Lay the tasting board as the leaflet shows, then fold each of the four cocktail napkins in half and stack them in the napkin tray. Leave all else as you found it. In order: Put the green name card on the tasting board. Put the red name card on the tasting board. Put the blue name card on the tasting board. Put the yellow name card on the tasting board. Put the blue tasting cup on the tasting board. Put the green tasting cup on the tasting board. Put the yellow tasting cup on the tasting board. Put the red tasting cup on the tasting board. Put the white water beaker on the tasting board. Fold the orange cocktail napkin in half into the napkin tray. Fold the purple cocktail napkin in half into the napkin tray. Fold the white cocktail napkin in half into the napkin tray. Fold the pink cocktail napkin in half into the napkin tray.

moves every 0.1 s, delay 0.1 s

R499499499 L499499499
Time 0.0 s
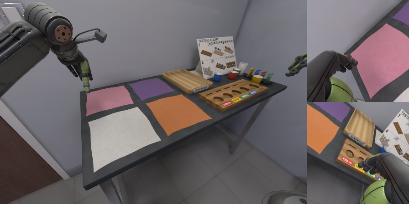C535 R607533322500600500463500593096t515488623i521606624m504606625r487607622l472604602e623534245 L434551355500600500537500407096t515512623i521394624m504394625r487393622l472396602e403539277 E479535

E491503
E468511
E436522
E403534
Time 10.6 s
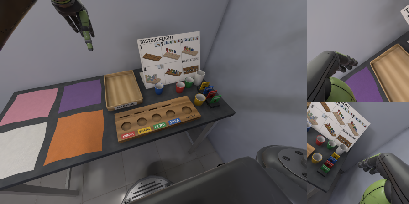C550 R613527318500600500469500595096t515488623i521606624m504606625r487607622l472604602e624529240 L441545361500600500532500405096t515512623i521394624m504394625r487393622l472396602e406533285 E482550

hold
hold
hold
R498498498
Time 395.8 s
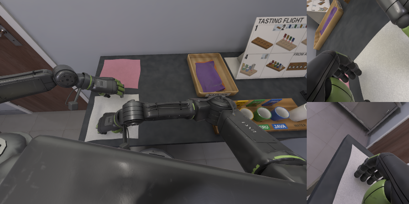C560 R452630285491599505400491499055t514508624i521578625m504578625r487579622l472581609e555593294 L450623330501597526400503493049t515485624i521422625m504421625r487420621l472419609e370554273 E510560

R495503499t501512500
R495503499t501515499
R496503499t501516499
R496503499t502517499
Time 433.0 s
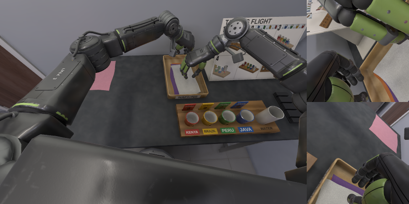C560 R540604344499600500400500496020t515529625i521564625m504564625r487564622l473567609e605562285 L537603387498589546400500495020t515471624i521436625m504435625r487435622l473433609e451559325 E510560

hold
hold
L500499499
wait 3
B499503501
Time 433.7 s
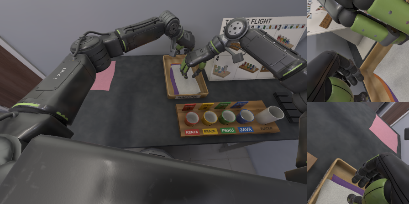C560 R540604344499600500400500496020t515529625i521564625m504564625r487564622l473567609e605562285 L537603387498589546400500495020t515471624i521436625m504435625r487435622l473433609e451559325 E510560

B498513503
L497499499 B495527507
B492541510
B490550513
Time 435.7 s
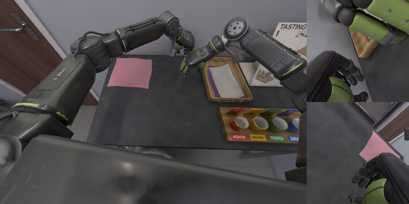C560 R541604344500600500400500495020t515529625i521564625m504564625r487564622l472567609e605562285 L537603387498589546400500495020t515471624i521436625m504435625r487435622l473433609e452560325 E510560

R491500500t500492500i500508500m500508500r500508500l500508500 L491500500t500510500i500491500m500491500r500490500l500490500
R481502502501501501500t500485500i500514500m500514500r500511500l500513500 L482501502499500500500t500521500i500479500m500483500r500481500l499479500
R472505504m500513500r500511500l500513500 L473502504498501500500t500532500i500469500m500471500r501473500l500475498
R468506505502501501500r500508500 L469503506498501500500t500530499i500469499m500473501r501477501l500478495
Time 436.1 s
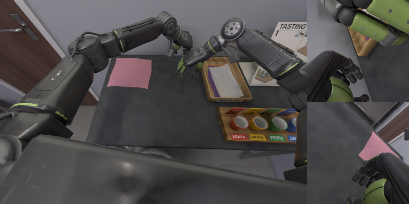C560 R535605345499600501400499496040t515520625i521574626m504574625r487573622l472576610e601563288 L532604388498589545400500496048t515484624i521421626m504423625r487422622l472418610e446561325 E510560

R466506506502502501500 L467503506498500499500t500520499m500477500r500481499l501487495
R466506506502502501500i500501500 L467503505498501500500t500510499r500488499l500490495
R466506505502502502500r500501500e481502512 L467503506498501500500r500492499
R466506505502502502500 L468503506498500500500
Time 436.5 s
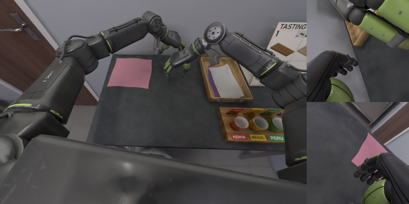C560 R521608348497600503400497499049t515514625i521578626m504579625r487579622l472581609e594565293 L518606391499591542400500497096t515510623i521395624m504396626r488398622l473400605e436563324 E510560

R466506505502501502500 L467503505498500500500r500498500
R467506505502501502500 L468503505498501500500e484501497
R467506505502502501500 L468504506498501500500e486500497
R467506505502502501500 L468503506498500500500
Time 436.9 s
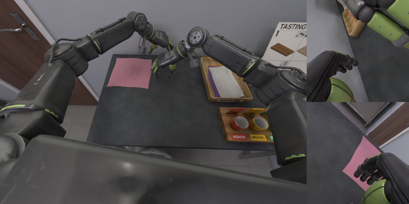C560 R506611351495600506400495501050t515514625i521579626m504579625r487579622l472581609e584567298 L504608394499592539400500498096t515511623i521395624m504395625r488395622l472398604e428564322 E510560

R467506505502501502500 L468503505498500500500
R467506505502502502500 L468503506498501500500
R467506505502502502500 L469504505498501500500
R467506505502501502500 L469504505498500500500
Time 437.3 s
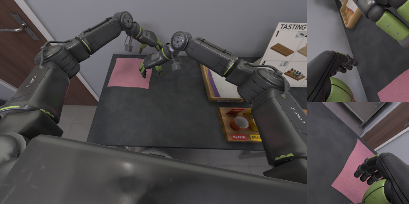C560 R491615354493599508400493503050t515514625i521579626m504579625r487579622l472581609e572569301 L490611397500593536400500499096t515511623i521395624m504395625r488395622l472398604e422565320 E510560

R468507505502501502500 L468503506498500500500
R469508505502502501500e470501505 L469504505498501501500
R470510503e471499503 L472508505
R472513502501501501500e471499502 L475512505499500500500
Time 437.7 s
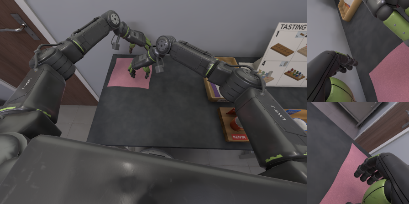C560 R476619356491599510401491505050t515514625i521579626m504579625r487579622l472581609e560570303 L476613400500594533400500500096t515511623i521395624m504395625r488395622l472398604e420566319 E510560

R476515500e472502501 L479514503
R482514500e476504499 L485514502
R487511499 L489512501
R492507498 L493508500
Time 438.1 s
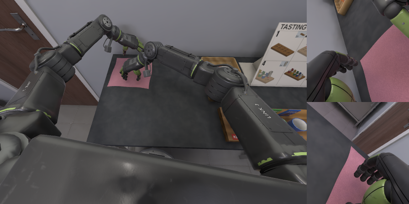C560 R466625357491599511401490506050t515514625i521579626m504579625r487579622l472581609e550571303 L467620402500595532400500500096t515511623i521395624m504395625r488395622l472398604e420569318 E510560

R496503498 L497503499
hold
hold
hold
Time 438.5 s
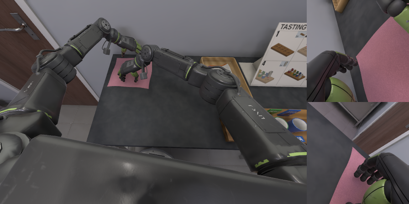C560 R464627357491599511401490506050t515514625i521579626m504579625r487579622l472581609e548572303 L465622402500595532400500500096t515511623i521395624m504395625r488395622l472398604e420569318 E510560

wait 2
R503499499 L501498499
hold
L502497498
hold
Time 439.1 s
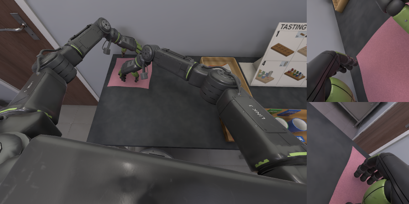C560 R465627357491599511401490506050t515514625i521579626m504579625r487579622l472581609e549572303 L466621402500595532400500500096t515511623i521395624m504395625r488395622l472398604e420569318 E510560

hold
R500501498
R500504498
R500505498
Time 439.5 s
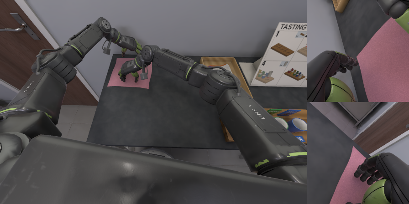C560 R465628357491599511401490506050t515514625i521579626m504579625r487579622l472581609e548572302 L466621402500595532400500500096t515511623i521395624m504395625r488395622l472398604e420569318 E510560

R501503498
R501502499
R501501499
R501501498
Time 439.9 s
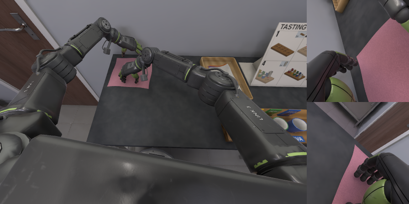C560 R464630357491599511401490506050t515514625i521579626m504579625r487579622l472581609e548573302 L466621402500595532400500500096t515511623i521395624m504395625r488395622l472398604e420569318 E510560

R501501498
Rt500501500
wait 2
R501502499t501501500
hold
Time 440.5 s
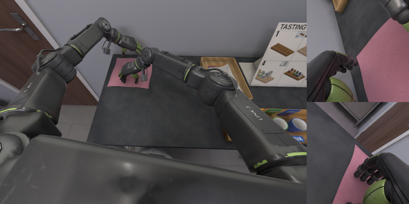C560 R464630358491599511401490506050t515514625i521579626m504579625r487579622l472581609e547573302 L466621402500595532400500500096t515511623i521395624m504395625r488395622l472398604e420569319 E510560

R500502498
R498502498
R497502498
R497502498t501503500
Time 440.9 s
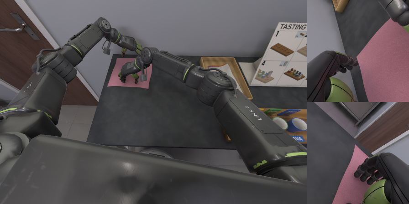C560 R463630358491599511401491506052t515512624i521579626m504579625r487579622l472581609e546573302 L466621402500595533400500500096t515511623i521395624m504395625r488395622l472398604e420569319 E510560

R497502498
R496502498t501506500
R496502498t501508499 L500499499
R496502498t501510499
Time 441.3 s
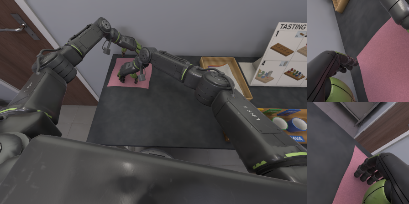C560 R462630358492599511401491506055t514509624i521579626m504579625r487579622l472581609e544573302 L465621402500595533400500500096t515511623i521395624m504395625r488395622l472398604e420569319 E510560

R495502498t501512499
R495502498
R496502498t502510500
R496501498t502511500
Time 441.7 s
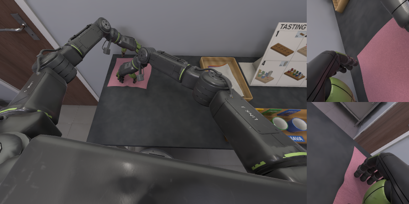C560 R461630358492599511401491506052t514512624i521579626m504579625r487579622l472581609e542573302 L465621402500595533400500500096t515511623i521395624m504395625r488395622l472398604e420569319 E510560

R495502497t502511500
R495502497t502510500
hold
hold
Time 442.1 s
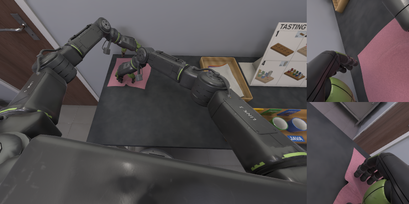C560 R459630358492599511401491506049t514515624i521579626m504579625r487579622l472581609e541573302 L465621402500595532400500500096t515511623i521395624m504395625r488395622l472398604e420569319 E510560

hold
Rt503509499
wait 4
R500501499499503499500t503509499i500499500m500499500
R500500501498507497500
R499500501498505495500t503506499
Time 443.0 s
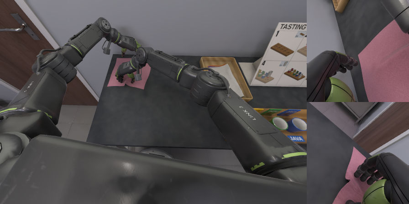C560 R460631358495599510401494511043t516521624i521578626m504578625r487579622l472581609e540572302 L465621402500595532400500500096t515511623i521395624m504395625r488395622l472398604e420569319 E510560

R499500500499502495500t500502500r500496500l500496500
R500500499500501497500t499499501i500498500m500497500r500497500l500497500
R502499498500501498500t498498501i500495500m500495500r500495500l500496500
R503500498500502499500t499510498i500493499m500497499r500496500l500496500
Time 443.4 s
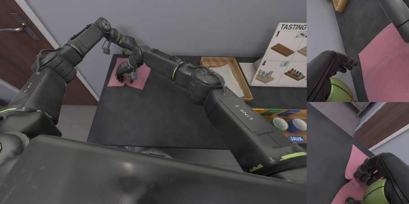C560 R460631359501600509401500513040t516522624i521577626m504576625r487575622l472578609e536570301 L466621402500595532400500500096t515511623i521395624m504395625r488395622l472398604e420569319 E510560

R502500499t501525493i499485497m500494498r500495500l500495500
R502500499500501500500t504537485i499478494m500490497r500496500l500496500
R501499498500501500500t503530487i499481495m500490498r500496500l500496500
R501498498500502500500t502517493i500488497m500491499r500495500l500495500
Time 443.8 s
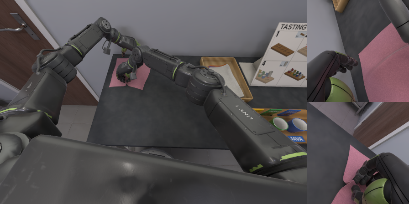C560 R460631359501600508401500516000t517549616i520562623m504566623r487570622l472572609e537570301 L466621402500595532400500500096t515511623i521395624m504395625r488395622l472398604e420569318 E510560

R501498498500502500500t501510496r500495500l500494500
R501498498501502500500t501508497i500488497m500496500r500494500l500494500
R501498498501503500500t500506498i500489497r500495500l500495500
R501499498500503500500t500506498r500496500l500496500
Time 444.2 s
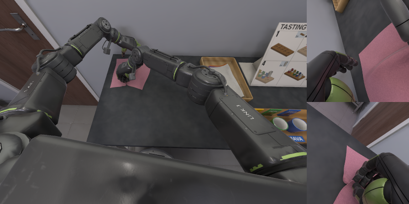C560 R460631359502600509402500519000t517550617i521563624m504562623r487563622l472565609e538570302 L466621402500595532400500500096t515511623i521395624m504395625r488395622l472398604e420569318 E510560

R501499499500503500500t501509496i499487496m500495499r500497500
Rt502515492i499483494m501493498l500498500
R501499498500502500500
Rt501515493i500483494r500498500l501498500
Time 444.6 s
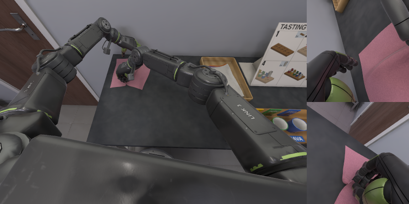C560 R460631359502600508403500523000t517550618i521563625m504561624r487560622l472562609e538570302 L466621402500595532400500500096t515511623i521395624m504395625r488395622l472398604e420569319 E510560

Rt502518490i499481493m500493497
Rt502520489i499480493
Ri499479492m500492497r500499500l500499500
Rm500492497l500499500
Rt502521488i499478492r500499500
Rt502521488m500491497r500499500l500499500
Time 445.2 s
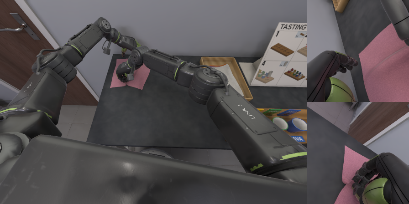C560 R459631359502600508403500523000t517550619i520563625m504560624r487558622l473560609e539570302 L466621402500595532400500500096t515511623i521395624m504395625r488395622l472398604e420569319 E510560

Rr500499500l500499500
R501500499t503522487i500477491m501491496r500498500l500498500
Rt503523487i500476491m501491496
hold
Rl500499500
Rt504523486i501475490m500491496r500499500
hold
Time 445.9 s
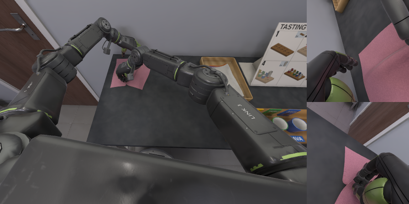C560 R459631359502600508403500523000t516550619i518564626m504559625r487556622l473557609e538570302 L466621402500595533400500500096t515511623i521395624m504395625r488395622l472398604e420569319 E510560

R502499499500499500500m501491496
R502497499500498500500
R503494498500497500500t505524486l500499500
R503491497500495500500
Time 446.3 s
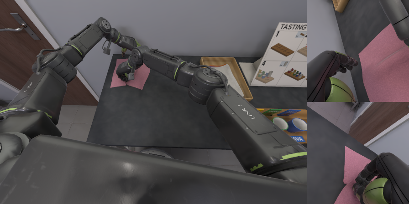C560 R460630359502600508402500521000t515550619i515564626m504558625r487555622l472557609e539569302 L466621402500595532400500500096t515511623i521395624m504395625r488395622l472398604e420569318 E510560

R504490498500494501500r500499500
R504490497499494501500i505474490m501491495
R504491498499494500500
R503492498499495499500
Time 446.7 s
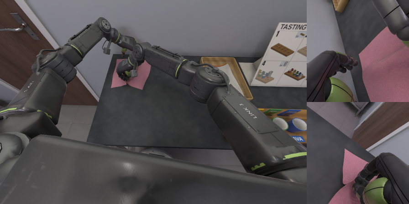C560 R461627358500600507401500512000t518552619i523563626m505555623r487554622l472556609e538568302 L466621402500595532400500500096t515511623i521395624m504395625r488395622l472398604e420569318 E510560

R502493498500497500500t502522486m500493497r500499500l500499500
R503494498500498500500i492482492
R503496498500498500500m500492497
Rl500499500
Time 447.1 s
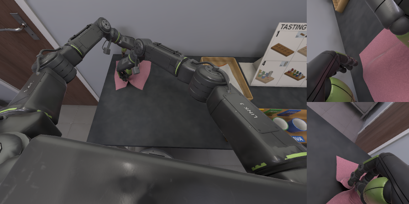C560 R462625358501600507400500507000t515557617i525555624m504555623r487553622l472555609e538567302 L466621402500595532400500500096t515511623i521395624m504395625r488395622l472398604e420569318 E510560

Ri496482492
hold
hold
Rr500499500
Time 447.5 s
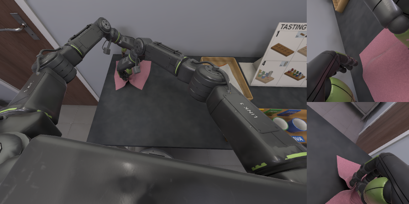C560 R462625358501600507400500507000t515557617i524556625m503555623r487553622l472555609e538567302 L466621402500595532400500500096t515511623i521395624m504395625r488395622l472398604e420569318 E510560

Lt500499501i500501501m500501500r500501500l500499500
L502501497t500501500i500499500m501500500r500499500l500498499
L503504496500499499500i499500500r500499500
L503507496500498499500i500499500m500499500
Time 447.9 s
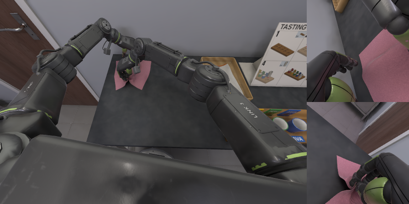C560 R462625358501600507400500507000t515557617i524556625m503555623r487552622l472555609e538567302 L466623402501595532400501499096t515511623i521395625m504395625r488394622l472396603e420570318 E510560

L503508496
L504508496
L504508497t500499500
L502507497
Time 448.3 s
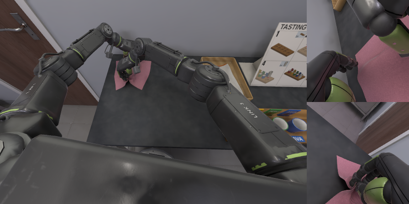C560 R462625358501600507400500507000t515557617i524556625m503555623r487552622l472555609e538567302 L467627401501595532400501498096t515511623i521396625m504395625r488394622l472396602e420572317 E510560

L501506497
L501504497
L501503498
L501502498
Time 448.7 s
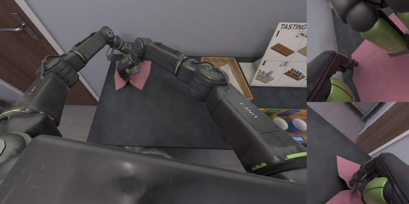C560 R462625358501600507400500507000t515557617i524556625m503555623r487552622l472555609e538567302 L467630401501595532400501498096t515511623i521396625m504395625r488394622l472396602e420574317 E510560

hold
L501499498
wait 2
L500499499t500498501i500501500m500503500r500503500l500502501
L500500499t500495501i500504500m500505500r500505500l500503502
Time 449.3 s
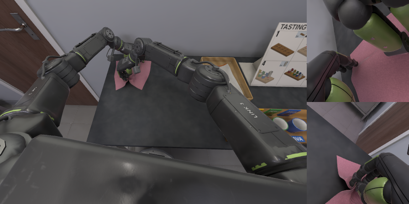C560 R462625358501600507400500507000t515557617i524556625m503555623r487552622l472555609e538567302 L467630401500595532400501498096t515511623i521397625m504395625r488395622l472397603e421574317 E510560

L500499498i500503500
L499499498t500494501i500498499m500501500r500505500l500504502
L499498498500499501500t500481502i500503500m500503500r500504500
L499498498t500495500i500502498m500505500r500505500
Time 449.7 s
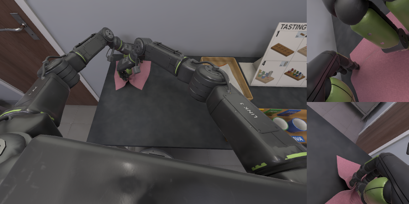C560 R462625358501600507400500507000t515557617i524556625m503555623r487552622l472555609e538567302 L467631400500595532400501498084t515501625i521405627m504399625r488401622l472401605e420574317 E510560

L499498499r500504500
Lt500503499i500502498m500505500r500505500l500505502
L500498498500499499500i500500499m500505500r500505500e500497501
L499498498t500496500i500504500m500505500r500505500l500507503
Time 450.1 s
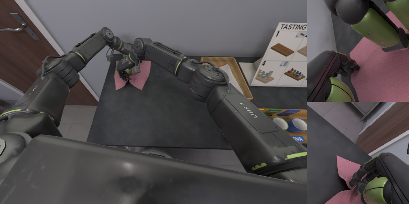C560 R462625358501600507400500507000t515557617i524556625m503555623r487552622l472555609e538567302 L466631400500595532400501497077t515498625i521408626m504406625r488407622l472406607e420573317 E510560

Li500504500m500505500r500505500
L500498498t500497500i500505500m500505500r500505500l500505502
L499498498501499500500t500497500i500504500m500505500r500504500
Lt500497500i500504500m500505500r500505500l500505500
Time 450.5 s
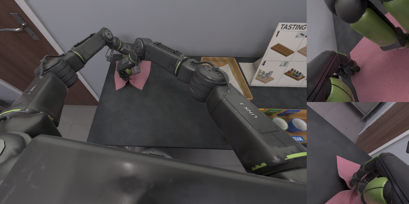C560 R462625358501600507400500507000t515557617i524556625m503555623r487552622l472555609e538567302 L465631400500595533400501496067t515495625i521413625m504412625r488413622l472411609e419573317 E510560

L500499499500499500500t500497500i500505500m500505500r500504500l500503500
L499499499t500497500m500504500l500502499
Lt500497500
Lt500497500
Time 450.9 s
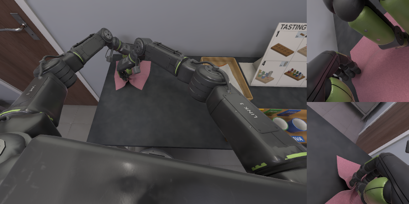C560 R462625358501600507400500507000t515557617i524556625m503555623r487552622l472555609e538567302 L465631401500595532400502495059t515491625i521418625m504417625r488417622l472415609e418573316 E510560

Lt500492500i500505500m500503500r500507500l500506500
Lt500498500i501500500m499500500r500501500l500500501
R501498498 Lm500499500l500499500
R502496498 Lm500499500
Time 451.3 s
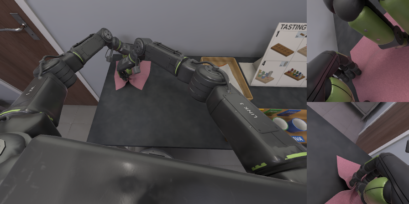C560 R462625358501600507400500507000t515557617i524556625m503555623r487552622l472555609e538567302 L465631401500595532400502495054t515487625i521419625m504418625r488419622l472416610e418573316 E510560

R502494498 Li500499500
R503493498499500500500
R504492498
R504491498500499500500
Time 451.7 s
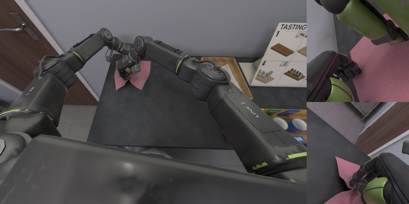C560 R463622358501600506400500507000t515557617i524556625m503555623r487552622l472555609e539566303 L465631401500595532400502495055t515488625i521418625m504418625r488418622l472416609e418573316 E510560

R504491498500499500500
R503492497
R502493497499500500500
R502494498e497494501
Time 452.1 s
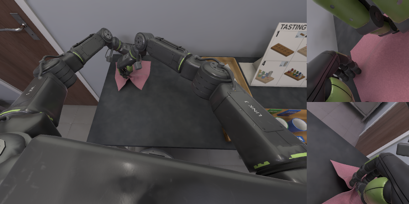C560 R464619358501600505400500506000t515557617i524556625m503555623r487552622l472555609e540565303 L465631401500595532400502495055t515488625i521418625m504418625r488418622l472416609e418573316 E510560

R502495498
L501498498
hold
hold
hold
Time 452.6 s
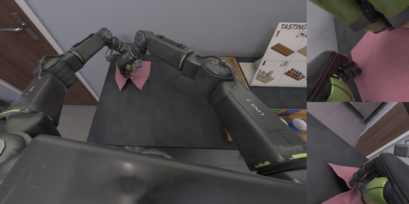C560 R464618358501600505400500506000t515557617i524556625m503555623r487552622l472555609e541563304 L465630401500595532400502495055t515488625i521418625m504418625r488418622l472416609e418573316 E510560

L500499497
L499499495500501499500t500499500r500504500l500504500
L499499494t500493500i500503500m500502500r500506500l500506500
L500499495500501499500t500496500i500505500m500505500r500504500l500504500
L501499496t501489498i500506499m500504499r500503500l500503500
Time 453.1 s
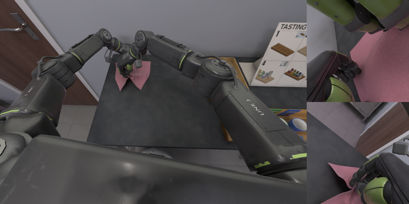C560 R464618358501600505400500506000t515557617i524556625m503555623r487552622l472555609e541563304 L465631399501595532400503496051t515485625i521420625m504419625r488422622l472420609e417574315 E510560

Lt502477495i499513498m500507498r500503500l500504500
Lt503466490i499518497m500510498r500505500l500505500
L501498498t503471490i499517496m500511498r500505500l500505500
L501498498501500499500t502478491i500515496m500512498r500507500l500507500
